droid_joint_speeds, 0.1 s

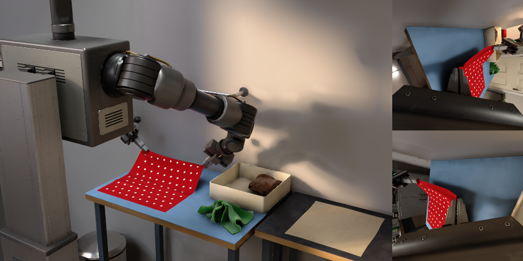R joints 61 24 -86 56 -39 21 97, 627 -111 883, 13 72 -68, 41 -67 -62, 2. L joints 63 29 -96 46 -34 42 93, 627 204 883, 9 -77 -63, -44 -60 67, 2. Torso joints 876. Base. Camera -900 -1088 1640, 79 53 -32, 55 -83 -1

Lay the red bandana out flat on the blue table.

[0.02, -0.05, -0.03, -0.12, -0.01, 0.07, -0.03, 0.97, 0.01, -0.12, -0.09, -0.25, 0.02, 0.17, -0.01, 0.97, 0.001, 0.000, 0.000, 0.00]
